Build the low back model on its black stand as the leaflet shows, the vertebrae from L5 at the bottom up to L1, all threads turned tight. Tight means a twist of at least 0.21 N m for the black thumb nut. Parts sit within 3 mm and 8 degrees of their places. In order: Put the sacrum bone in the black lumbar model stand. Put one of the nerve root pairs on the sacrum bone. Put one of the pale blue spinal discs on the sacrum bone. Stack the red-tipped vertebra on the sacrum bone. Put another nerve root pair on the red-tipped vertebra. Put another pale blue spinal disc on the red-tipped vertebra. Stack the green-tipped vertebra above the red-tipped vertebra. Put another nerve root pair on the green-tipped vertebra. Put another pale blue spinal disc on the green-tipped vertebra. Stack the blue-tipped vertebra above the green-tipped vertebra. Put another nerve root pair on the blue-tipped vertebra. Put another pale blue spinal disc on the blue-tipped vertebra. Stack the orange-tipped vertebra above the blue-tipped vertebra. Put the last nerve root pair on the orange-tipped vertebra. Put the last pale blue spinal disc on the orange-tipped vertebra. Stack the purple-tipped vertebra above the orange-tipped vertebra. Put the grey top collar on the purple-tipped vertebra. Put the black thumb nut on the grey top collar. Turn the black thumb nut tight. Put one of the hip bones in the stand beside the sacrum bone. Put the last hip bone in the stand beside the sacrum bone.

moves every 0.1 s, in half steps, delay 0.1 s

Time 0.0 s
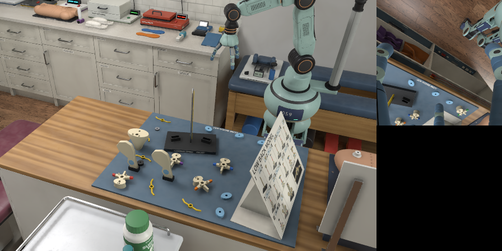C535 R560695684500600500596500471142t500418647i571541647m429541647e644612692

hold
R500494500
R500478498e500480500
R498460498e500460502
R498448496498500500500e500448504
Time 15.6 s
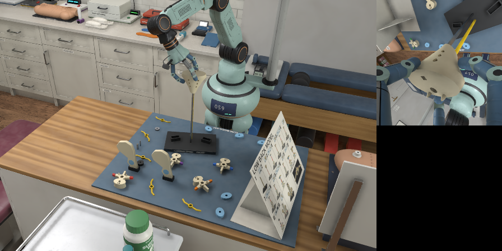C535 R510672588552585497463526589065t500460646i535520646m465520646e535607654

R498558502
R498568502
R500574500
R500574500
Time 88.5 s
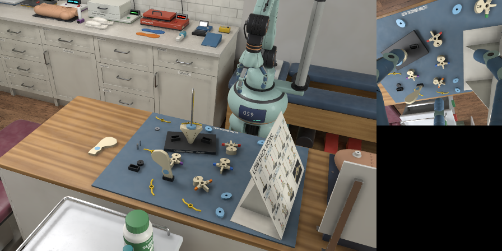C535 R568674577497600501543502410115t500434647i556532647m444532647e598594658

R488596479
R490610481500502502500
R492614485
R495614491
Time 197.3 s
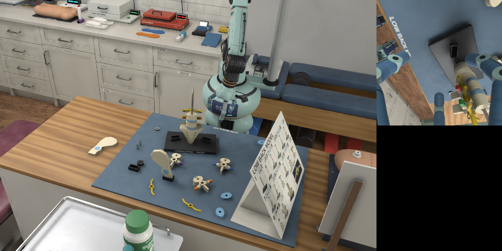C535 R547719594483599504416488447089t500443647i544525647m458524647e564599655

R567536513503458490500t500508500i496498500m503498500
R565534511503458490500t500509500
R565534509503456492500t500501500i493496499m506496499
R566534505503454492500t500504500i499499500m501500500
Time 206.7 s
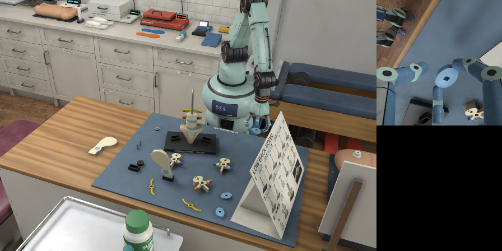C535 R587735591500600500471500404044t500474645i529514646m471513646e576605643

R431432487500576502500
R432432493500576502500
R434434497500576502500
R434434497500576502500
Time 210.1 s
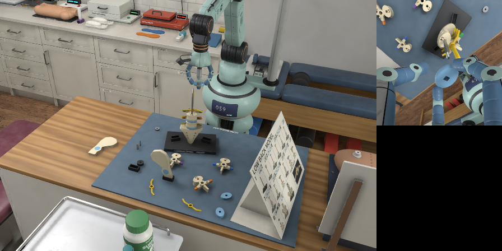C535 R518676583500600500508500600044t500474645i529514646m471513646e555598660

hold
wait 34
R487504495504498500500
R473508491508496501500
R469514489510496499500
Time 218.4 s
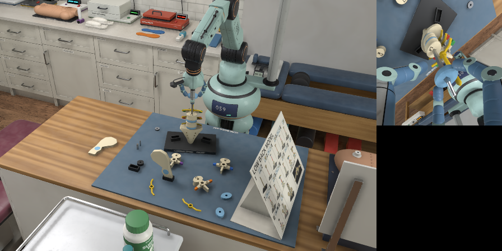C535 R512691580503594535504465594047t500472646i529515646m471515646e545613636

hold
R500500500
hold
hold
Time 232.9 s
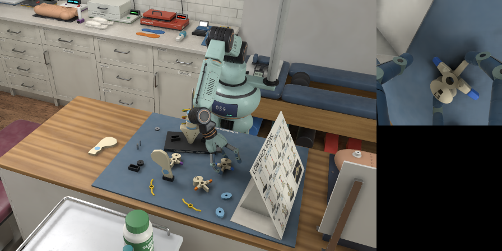C535 R552751543552583480422556529091t500447647i547524647m451525647e541640615

R501438506493482505500
R503430512487466511500m510498499
R504436521482448518500
R501444526480434522500
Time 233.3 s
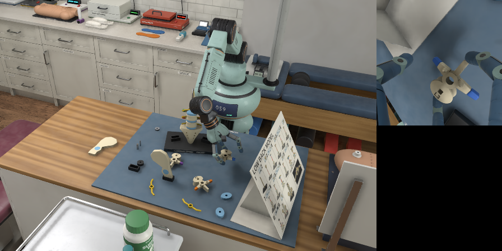C535 R552737545551585484416552511091t500447647i547524647m451524647e543632619

R497446526477426524500
R495448528477426524500
R493446529482424522500
R489446529484424522500
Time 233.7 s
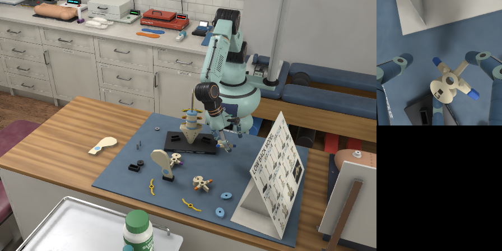C535 R552726551541591494417534456091t500447647i548524647m451524647e548623625

R485444529484424522500
R482444532485422523500
R480442532489424523500
R477440530493424523500
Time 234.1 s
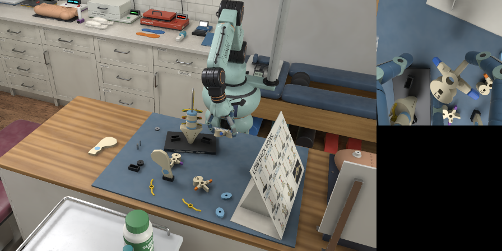C535 R548714558526596502452515414091t500447647i548524647m452524647e552616631

R473436529495422524500
R471434531497422524500
R469434531499424524500
R467432531503424525500
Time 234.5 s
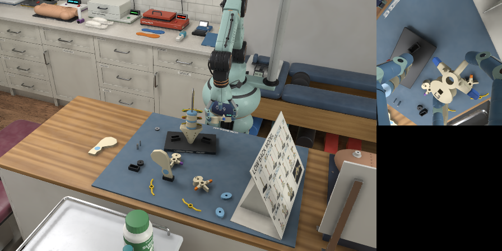C535 R541700565506600508505507400091t500447647i548524647m452524647e556609639

R467430531507426525500
R465430530509426525500
R462432532513426526500
R463436530515432526500
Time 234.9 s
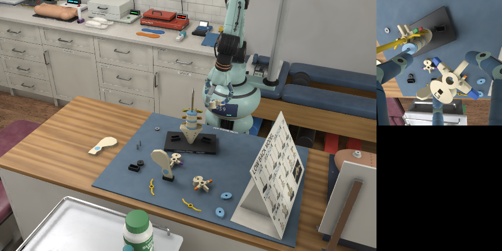C535 R533685572483598509555517419091t500447647i548524647m452524647e559603647

R476460518510458517500
R491486507505484507500
R500500500502498502500
hold
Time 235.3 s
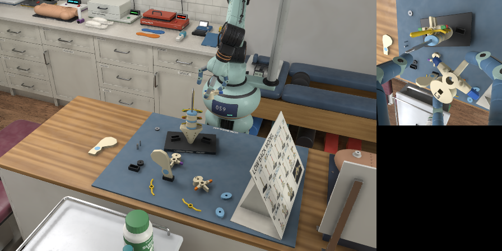C535 R528678575471595509572528437091t500447647i548524647m452524647e561600653

hold
hold
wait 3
R483476512511470511500
R465452524520440524500
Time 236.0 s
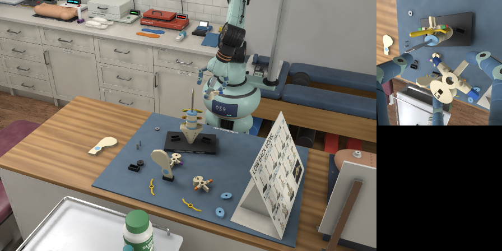C535 R529678575471595509572528437091t500447647i548524647m452524647e561600653

R463444528525432529500
R467454525525438527500
R476484516520456520500
R487514507513476511500
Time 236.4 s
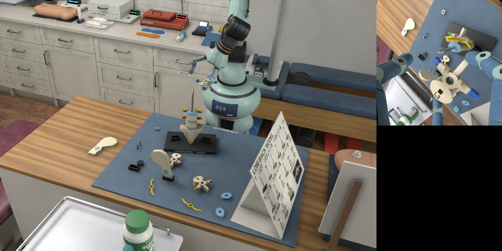C535 R521668580450586506584550480091t500447647i548524647m452524647e563597660

R494518501505488507500
hold
hold
hold
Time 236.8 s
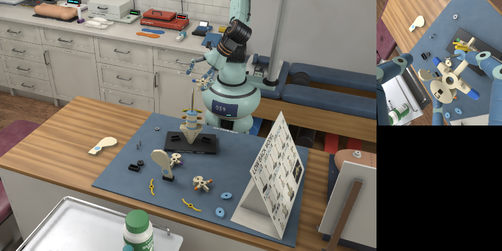C535 R518670581444583505583556493091t500447647i548524647m452524647e564596661

hold
hold
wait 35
R489502513502500500500
R475504527504498500500
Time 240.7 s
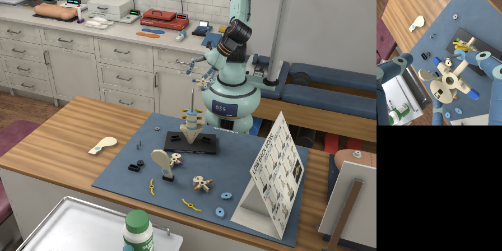C535 R518670581444583505583556493091t500447647i548524647m452524647e564597661

R468504535
R466504537502498500500
R471512531504498500500
R477516524
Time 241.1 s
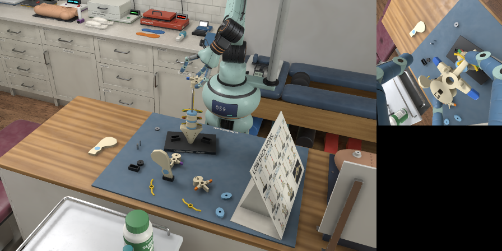C535 R511671589444583506583556496091t500447647i548524647m452524647e563595666

R489518513502500500500
R498518504
R500512498
hold
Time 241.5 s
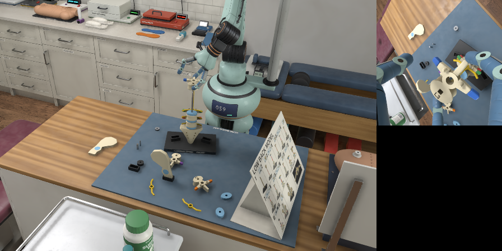C535 R509675591444583507583556497091t500447647i548524647m452524647e563595667

hold
hold
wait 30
R500516502
R500534502498498498500
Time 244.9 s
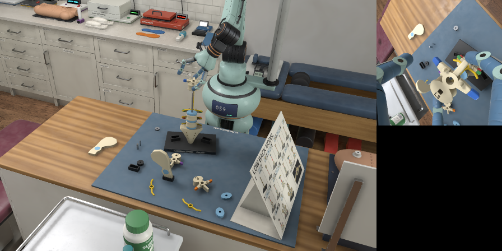C535 R509676591444583507583556496091t500447647i548524647m452524647e562595666

R500544500
R500548500500498498500
R500560500
R500572500
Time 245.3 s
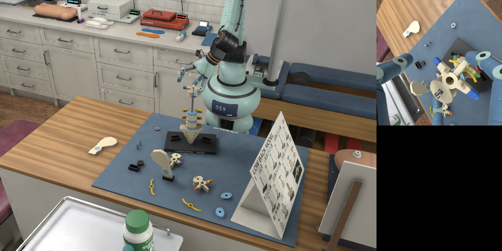C535 R509686591445583506583555497091t500447647i548524647m452524647e562596664

R500574500
R500568500
R500552500
R500532500
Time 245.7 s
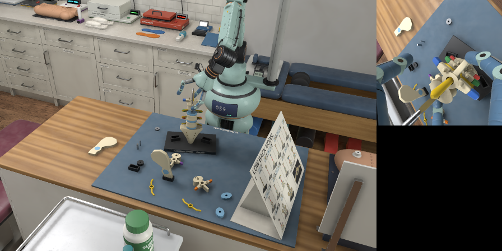C535 R509701591445583506584555498091t500447647i548524647m452524647e560598657

R500518500
hold
Rt500497500i494500500m506501500
Rt500493500i501505500m499504500
Rt500491500i506507500m494507500
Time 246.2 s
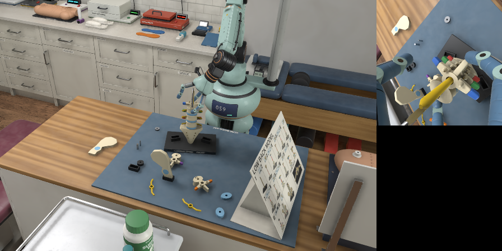C535 R509704591445584506584555497091t500447647i548524647m452524646e559600655

Rt500493500i506507500m494507500
Ri505505500m495505500
Ri502502500m498502500
hold
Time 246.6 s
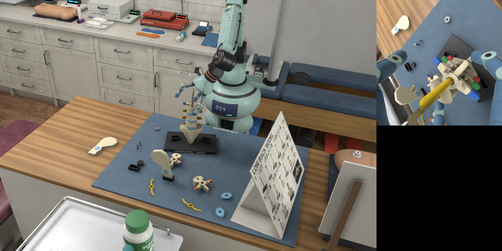C535 R509704591446584506584555497109t500438647i554532647m446531647e559600655

hold
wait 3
R518486498
R537468496498502500500
R539450492494510497500
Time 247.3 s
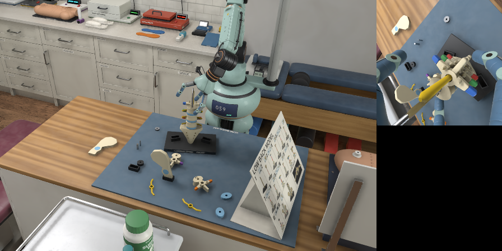C535 R512702590445584506584555497110t500438647i554532647m445532647e560599655

R526444487488522495500t500507500i496497500m505497500
R505452474479540494500t500513500i491494500m510494500
R488464466473558491500i490494500m510494500
R480470462469568489500i490494500m510494500
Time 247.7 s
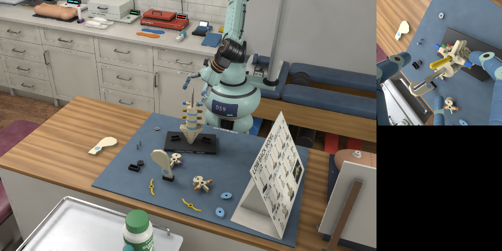C535 R516691587450586507582550472094t500447647i549528647m452528647e562598659

R478470459467570486500t500503500i490494500m510494500
R478468461467570486500t500503500i490494500m510494500
R478466461467572486500t500506500i489494500m510494500
R478466459467570484500t500511500i489494500m510494500
